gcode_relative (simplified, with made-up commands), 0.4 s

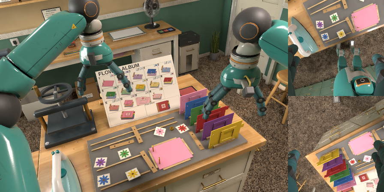R 407 -165 1249, 0 0 -100, 0 100 0, 126, tips 0 -75 146, 12 74 147, -12 74 147. L 465 202 1300, 0 0 -100, 0 -100 0, 126, tips 0 75 145, 12 -74 147, -12 -74 147. Base. Camera -40 0 1638, 80 13 -59, 9 -99 -10

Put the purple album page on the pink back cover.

M100 (base) 58.9 -62.4 8.2
